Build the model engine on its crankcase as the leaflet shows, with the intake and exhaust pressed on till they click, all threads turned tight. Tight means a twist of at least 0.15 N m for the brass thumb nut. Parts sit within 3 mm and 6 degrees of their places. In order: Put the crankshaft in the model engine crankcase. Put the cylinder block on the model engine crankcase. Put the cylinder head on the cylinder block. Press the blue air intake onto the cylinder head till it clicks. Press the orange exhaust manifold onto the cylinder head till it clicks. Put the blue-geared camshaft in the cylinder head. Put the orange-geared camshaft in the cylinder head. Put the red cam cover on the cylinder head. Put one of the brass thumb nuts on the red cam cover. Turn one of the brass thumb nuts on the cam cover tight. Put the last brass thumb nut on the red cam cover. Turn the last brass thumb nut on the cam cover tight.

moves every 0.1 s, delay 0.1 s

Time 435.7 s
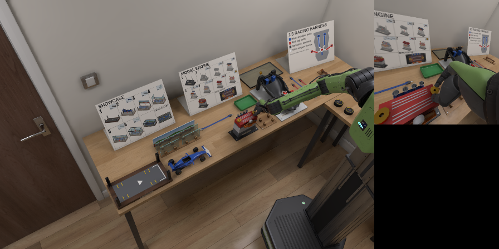C550 R604825543465593510527500596007t512531623i516562625m506544568r490541560e682757529

R500500499500512499500
R500500499500512499500t508533485i506465482m500500497r500501498
R500500499500511500500
Rt510533485m500501498r500501499
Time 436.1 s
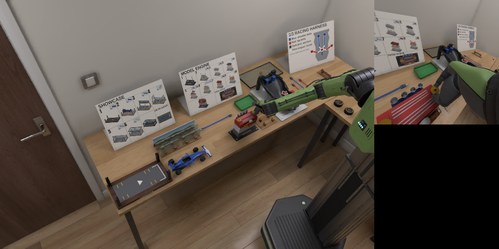C550 R603825543468593516544500590007t512532623i517562625m506544565r490542557e678761525

R501500499500502500500
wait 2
Rt506518494i502481493
Rt500501500i500499500
Rt500498500i500501500
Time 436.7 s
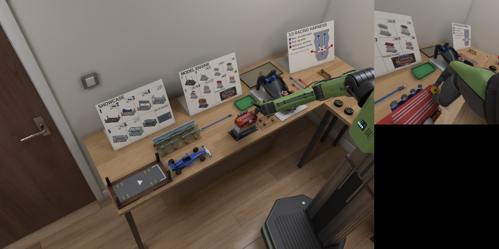C550 R603825543468593518549500587007t511532623i517563625m506545563r490543556e676762524

Rt500497500i500502500
Rt500496500i500503500
Rt502493500i500505499m500499503r500499502
Rt503492501i499505500m500499506r500499505
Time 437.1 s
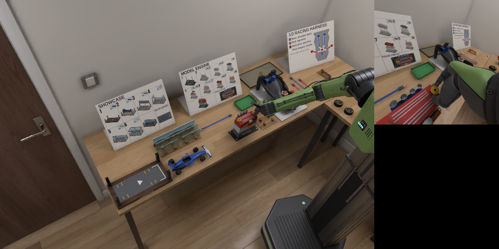C550 R603825543468593518549500587012t511529623i517567626m506545563r490543556e676762523

Rt504493501i499503500m500500506r500499505
Rt502498501m500500506r500499506
Rt501501501m500500505r500499505
Rm500499504
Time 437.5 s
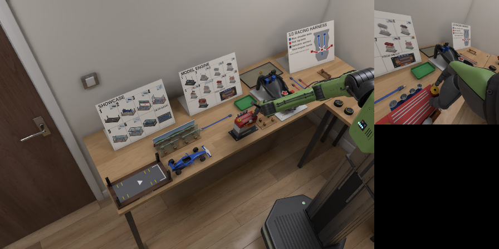C550 R604825543468593518549500587021t515521624i516571626m506544571r490541563e676762523

Rm500500502
Rm500500501r500500501
hold
hold
R500500501
Rt500501499
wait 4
R501489499502500502500
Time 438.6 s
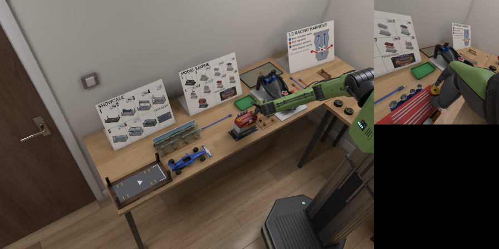C550 R603825543468593518549500587019t515524624i516571626m506543574r490540566e676762523

R501480495502500505500t500499501
R502489478497502507500
R503504458490504509500t500495501i499504500
R502513445486505510500t500487500i499513500
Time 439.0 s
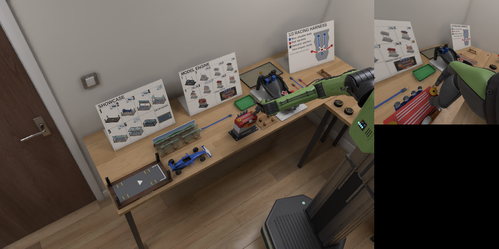C550 R604820539462591518550504587019t515523625i516571626m506543574r490540566e679761525

R501518439483506510500t500487500
R500518436482507510500
R499515438482507509500
R498510446485506508500
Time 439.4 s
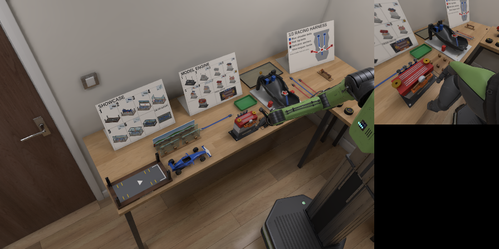C550 R604826513450587501555531578038t515510625i515583626m506543574r490540566e684770512

R498506457488505506500
R498503475493502503500
hold
hold
